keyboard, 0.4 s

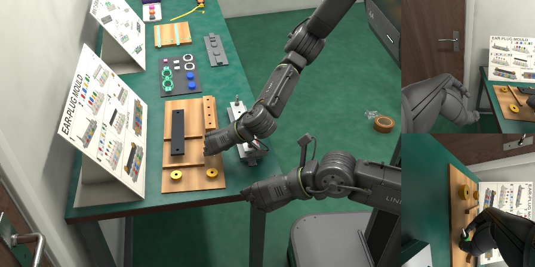R -25 794 819, -29 77 57, -89 0 -45, 8, tips 13 25 104, 13 54 105, 5 38 53, -8 36 47, -19 35 43. L 69 661 555, -29 73 61, 90 0 43, 18, tips 12 -18 104, 13 -61 106, 5 -36 62, -9 -33 55, -18 -33 50. Base. Camera 812, -5 66 75, 100 7 0

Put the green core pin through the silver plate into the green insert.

R> z6 thumb 0 -4 0 index 0 3 0 middle 0 -1 4 ring 0 0 3 little 0 -1 2
